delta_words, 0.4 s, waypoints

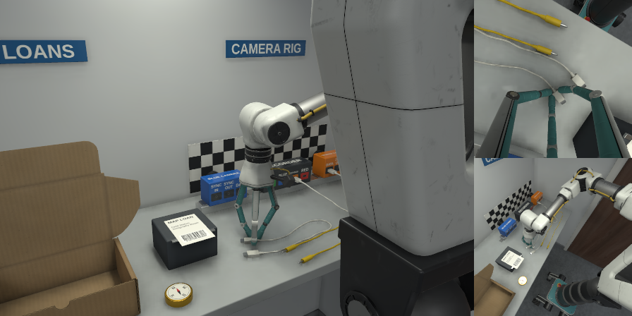R 46 468 753, -2 100 0, -90 -2 -43, 11, tips 0 -9 199, 16 10 200, -7 1 200. Base. Camera 481, 0 33 94, 100 -1 0

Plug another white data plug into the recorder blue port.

R right 21 up 34 away 31 cw 9 close 11t500500500i486495495m514500496
